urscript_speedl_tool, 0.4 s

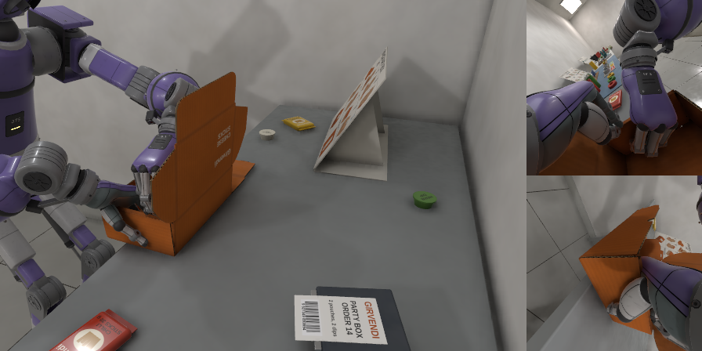R -226 463 608, 57 75 -33, 36 13 92, 3, tips 13 37 123, 20 55 124, 3 55 124, -12 53 120. L -204 392 607, -2 96 -29, 32 28 90, 0, tips 13 -41 123, 22 -50 125, 3 -51 125, -13 -51 122. Base. Camera 1336, 0 47 88, 100 0 0

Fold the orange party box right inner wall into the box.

speedl(in_tool([0.000, 0.000, 0.000, 0.00, 0.00, 0.00]), a=5) # right
rq_move(255) # right
set_thumb([0.000, 0.000, 0.000]) # right
set_index([0.000, 0.000, 0.000]) # right
set_middle([0.000, 0.000, 0.000]) # right
set_ring([0.000, 0.000, 0.000]) # right
speedl(in_tool([-0.002, -0.001, -0.003, 0.00, 0.00, 0.00]), a=5) # left
rq_move(255) # left
set_thumb([0.003, -0.001, 0.000]) # left
set_index([0.000, 0.000, 0.000]) # left
set_middle([0.000, 0.000, 0.000]) # left
set_ring([0.000, 0.000, 0.000]) # left
set_base([0.000, 0.000, 0.000])
